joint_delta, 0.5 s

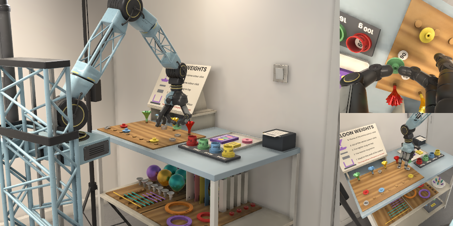R joints 23 28 17 109 -11 45 -96, 670 -109 97, 0 0 -100, -9 100 0, 10, tips 0 -20 159, 30 97 176, 0 14 160, -30 95 176. Torso joints 451. Camera -1037 -1296 584, 79 57 -20, 58 -81 -1

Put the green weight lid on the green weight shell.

R628500524498484510275490t500508496i500498500m500488493r500500500
